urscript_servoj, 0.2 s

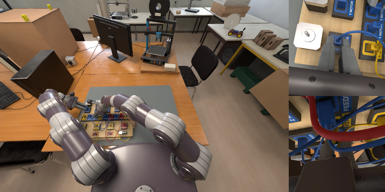R joints -51 52 32 45 52 29 99, 389 353 73, 0 62 -79, -100 0 0, 14. L joints 46 78 -1 43 -153 -91 -144, 457 458 74, 0 -65 -76, -100 1 -1, 14. Torso joints 623. Base. Camera 18 1 763, 62 -2 -79, -3 -100 0
servoj([-0.8879, 0.9138, 0.5525, 0.7923, 0.9076, 0.5144, 1.7279]) # right
rq_move(218) # right
servoj([0.8054, 1.3609, -0.0144, 0.7442, -2.6746, -1.5899, -2.5085]) # left
rq_move(218) # left
set_torso([0.623])
set_base([0.000, 0.000, 0.0000])

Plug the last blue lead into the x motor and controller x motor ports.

servoj([-0.8870, 0.9078, 0.5590, 0.7926, 0.9170, 0.5147, 1.7176]) # right
rq_move(255) # right
servoj([0.8062, 1.3464, -0.0075, 0.7587, -2.6749, -1.5770, -2.5139]) # left
rq_move(255) # left
